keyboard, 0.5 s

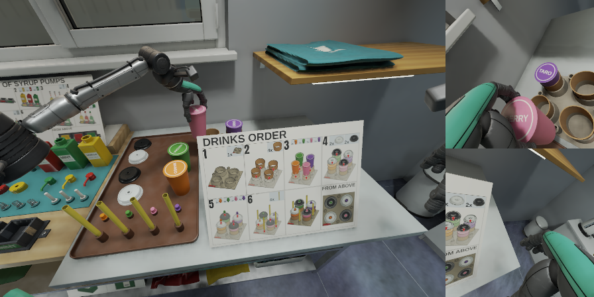R 370 249 183, 0 100 0, 68 0 74, 96, tips 15 -12 123, 21 106 124, 4 106 125, -13 107 122, -28 104 102. L -109 276 534, 0 100 0, -50 0 -87, 64, tips 15 -7 124, 24 -86 126, 7 -86 125, -10 -40 58, -21 -40 52. Base. Camera 484, -3 64 77, 100 4 0

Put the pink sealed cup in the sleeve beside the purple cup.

L> d104 r1 s16 e8 x15 ring 0 -1 -1 little -1 -2 -1
